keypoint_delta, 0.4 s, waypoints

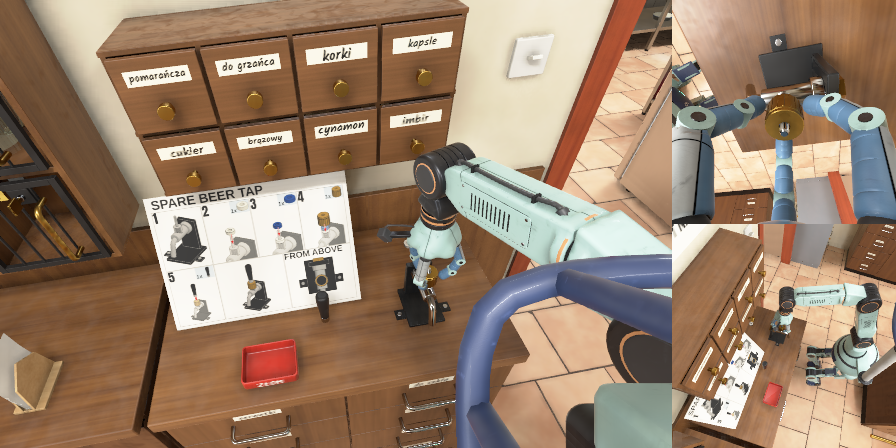R 145 611 477, 0 100 0, 52 0 86, 40, tips 0 -28 146, 25 14 147, -24 14 146. Base. Camera 746, -4 69 72, 100 6 0

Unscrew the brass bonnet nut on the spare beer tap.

R500500500476500545524500456t500500500i500499500m500500500
